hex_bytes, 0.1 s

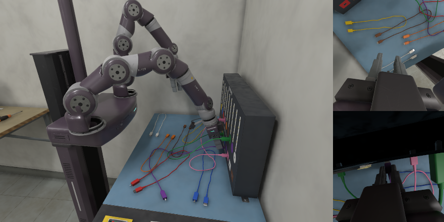R 237 500 734, 37 93 -6, -17 0 -99, 15. L 55 306 1026, 15 97 -19, -79 1 -61, 30. Base. Camera 562, -1 40 92, 100 3 0

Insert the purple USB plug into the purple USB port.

82E80280C7F780F7FDFFF7FD8047FD800800800AD9800800800
